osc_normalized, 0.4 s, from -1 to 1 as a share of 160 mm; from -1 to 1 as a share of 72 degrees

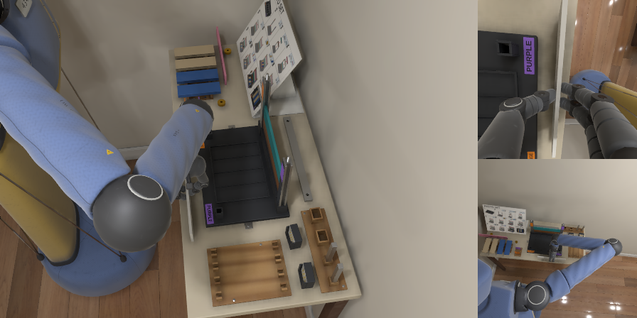R 462 -354 915, -6 0 -100, -100 8 6, 2, tips 0 -12 176, 15 12 178, -15 12 178. Base. Camera 455 -1075 2066, 13 57 -81, 97 -22 0

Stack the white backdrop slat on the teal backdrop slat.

[0.089, 0.007, 0.300, 0.000, 0.000, 0.000, 1.00, 0.000, 0.000, 0.000, 0.000, -0.007, -0.001, 0.000, -0.007, -0.001, 0.000, 0.000, 0.000]
